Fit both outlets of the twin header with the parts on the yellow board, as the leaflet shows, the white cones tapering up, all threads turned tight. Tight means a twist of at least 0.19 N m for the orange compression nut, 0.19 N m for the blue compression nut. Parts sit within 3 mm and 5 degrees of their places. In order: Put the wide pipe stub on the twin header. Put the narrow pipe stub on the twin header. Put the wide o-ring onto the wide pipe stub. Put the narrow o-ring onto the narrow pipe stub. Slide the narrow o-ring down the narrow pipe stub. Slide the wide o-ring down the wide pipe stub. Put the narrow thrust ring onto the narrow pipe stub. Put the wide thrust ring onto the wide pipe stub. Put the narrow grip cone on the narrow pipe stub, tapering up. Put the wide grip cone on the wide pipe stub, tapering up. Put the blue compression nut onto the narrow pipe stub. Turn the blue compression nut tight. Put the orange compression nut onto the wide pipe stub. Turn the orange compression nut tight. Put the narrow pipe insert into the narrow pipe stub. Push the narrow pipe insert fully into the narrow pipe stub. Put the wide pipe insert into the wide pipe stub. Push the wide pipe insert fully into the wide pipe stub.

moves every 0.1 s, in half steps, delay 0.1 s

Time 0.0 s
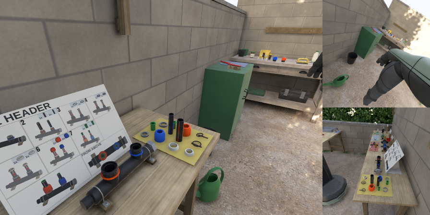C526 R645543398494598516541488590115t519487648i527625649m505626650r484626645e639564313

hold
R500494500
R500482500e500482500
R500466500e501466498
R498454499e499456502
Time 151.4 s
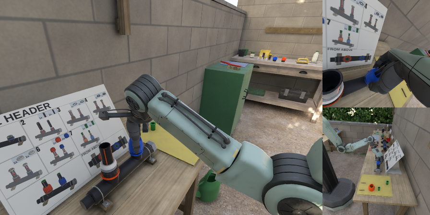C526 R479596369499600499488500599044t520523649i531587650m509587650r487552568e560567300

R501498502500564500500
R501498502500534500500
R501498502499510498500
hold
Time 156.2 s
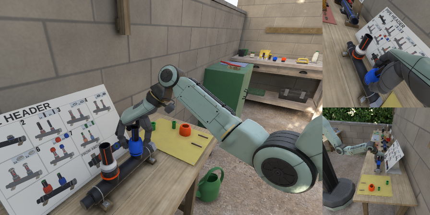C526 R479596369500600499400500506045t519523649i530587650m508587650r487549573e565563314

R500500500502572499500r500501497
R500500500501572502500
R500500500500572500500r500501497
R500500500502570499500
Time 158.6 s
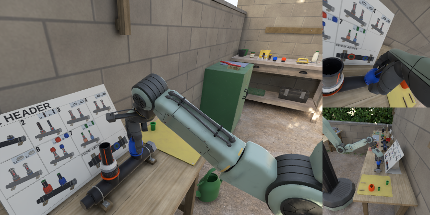C526 R479596369501600500458500591054t518518649i531591650m508591650r487551568e562567300

R500500500498428501500t501502500r500497508
R500500500500430503500r500498508
R500502500500430503500t501502500r500499506
R500502500498430501500r500500504
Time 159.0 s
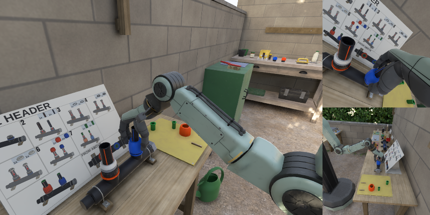C526 R479596369500600500417500556054t519519649i531592650m508592650r487548576e567569303

R500500500497428500500
R500500500497426500500
R500500500498426501500r500500501
R500500500498424501500
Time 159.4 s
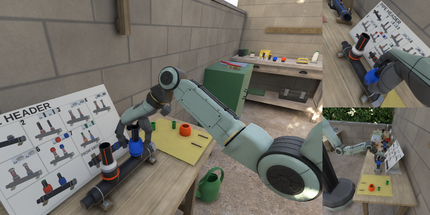C526 R478596369500600500400500504054t519520649i531592650m508592650r487548579e566565312

R500500500499422498500
R500498500499422498500
R500498497497422500500
R502500499497422500500
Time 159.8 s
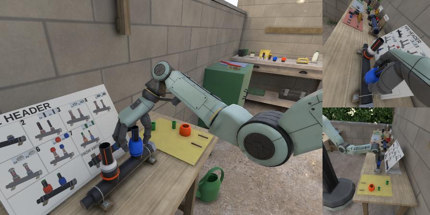C526 R478596369500600501415501448054t519520649i531592650m508592650r487548580e559556324

R500500500499424498500
R499498498500430500500
R499498498500436500500
R502498499500458500500
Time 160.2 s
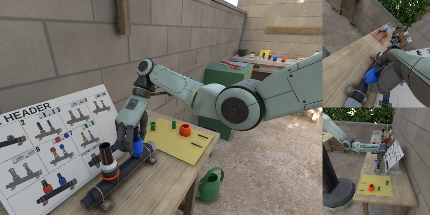C526 R478596368500600500455500411054t519520649i531592650m508592650r487548580e547542334

R500496500500484500500
hold
hold
R500502500500504500500t500501500i500499500m500498500
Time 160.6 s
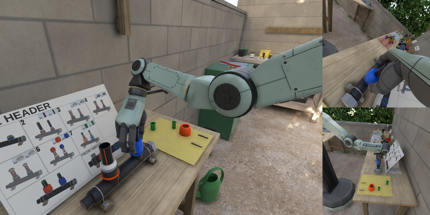C526 R479596368500600500467500405054t519520649i531592650m508592650r487548580e543535337

R500502500500510500500t500505500i500495500m500495500
R500500500500518500500m500494500
R500498500500526500500t500501500i500495500m500494500
R502500499500542500500i500498500m500494500
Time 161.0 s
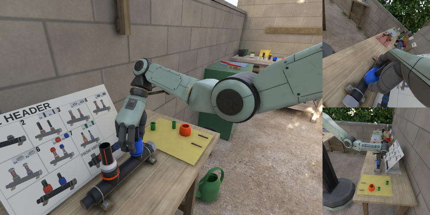C526 R478596369500600500458500409047t519522649i531588650m508588650r487548580e545538336

R500500500500558500500t501507499i500497500m500497499
R501502502500570500500t502517497i499494499m500494498r500500497
R501502502500576500500t503526495i499490498m499490496r500500496
R501500502500578500500t502526494i499489497m499489496
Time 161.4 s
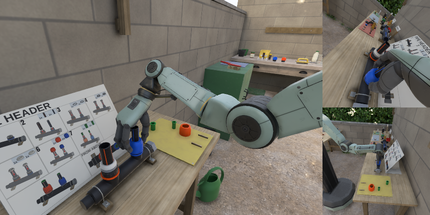C526 R479596369501600500422500437045t519523649i531587650m508587650r487548578e553549329

R500500500500578500500t502526494i499487497m499487496r500500496
R500500500501578502500
R500500500501578502500m500487496r500500497
R500500500500576500500r500501497
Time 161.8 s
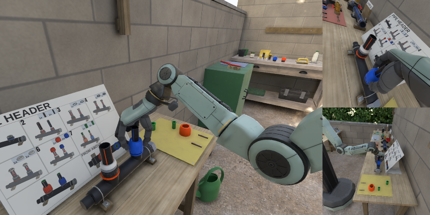C526 R479596369500600499400500492043t519524649i531587650m508586650r487548574e563562317

R500500500502574499500
R500500500502572499500r500501497
R500500500500572500500
R500500500500572500500r500501497
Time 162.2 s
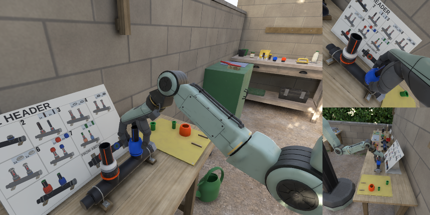C526 R479596369500600499411501546043t519524649i532587650m508586650r487550570e568568307

R500500500502570499500
R500500500502570499500
R501500502500572500500r500501499
R501500502500572500500
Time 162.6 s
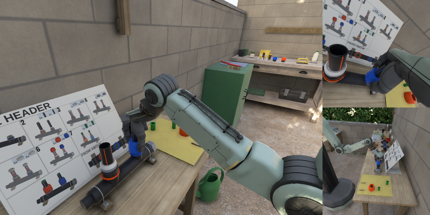C526 R479596369500600499448500585043t519524649i532586650m508586650r487550568e566569301

R501500502502574499500
R501500502502578499500t505526494
R501500502499580498500
R503498500499568498500t509526494
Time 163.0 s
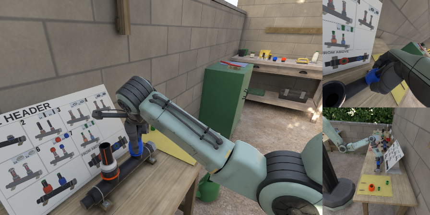C526 R478596369499600500502500600043t514524648i532586650m508587650r487551567e557565300

R501498502502536499500
Rt515526494i496488497
hold
Rt518526494i496487497
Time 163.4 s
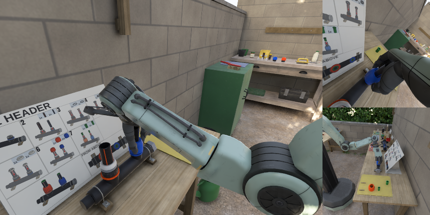C526 R479596369500600500524500597042t511525648i532586650m508585650r487551567e551561301

Rt511516498i498492499m500493498
R498496501t502503500i500499500m500499500
R498494501t499500500i501500500m500501500
R498490501t500499500i500501500
R498486501m500501500
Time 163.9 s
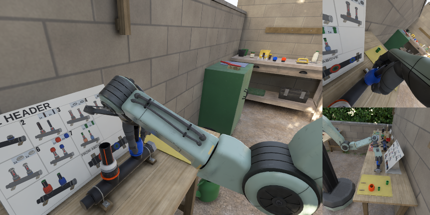C526 R479596369500600500524500597045t509523648i532587650m508586650r487551567e550561301

R500482500t501500500i500501500m500501500
R504474502t501497500i500504500m500504500
R512464503500498500500t505494500i500507500m500508500r500498505
R532458509498496501500t507491501i499510500m500510500r500499506
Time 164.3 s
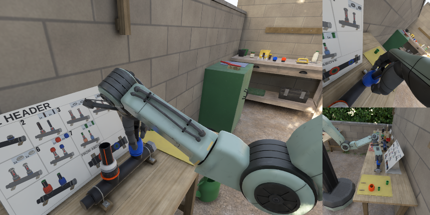C526 R480591369500600500525500597049t510521648i532589650m508589650r487551567e550561302

R560458520500492500500t507490501i499511500m500511500r500500508
R584466533499488498500i499509500m500509500r500499507
R595480541499486498500t503496500r500499506
R597494547500486500500r500498504
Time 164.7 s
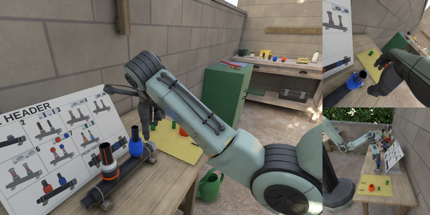C526 R494582374500600500517500598072t518510649i531602650m508602650r487549577e556564303

R593506555500484500500
R586514563499482498500
R581518572502482499500
R574522577502484499500
